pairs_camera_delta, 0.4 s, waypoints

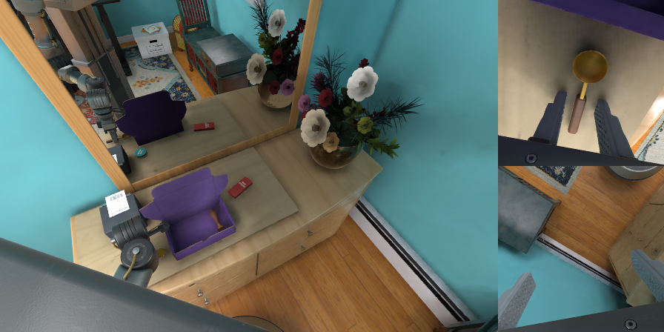R 580 142 337, 0 62 79, -96 -22 17, 110. L -334 307 800, -12 63 77, 50 70 -51, 33. Base. Head 16 52. Camera 1583, 0 -62 -79

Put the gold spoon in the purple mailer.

R: position x=+0 y=+0 z=+0 | L: position x=-1 y=+1 z=+1 rotation rx=+0.1 ry=-0.1 rz=+0.1 grip=-33 | base forward=+0 left=+0 turn_left=+0.0
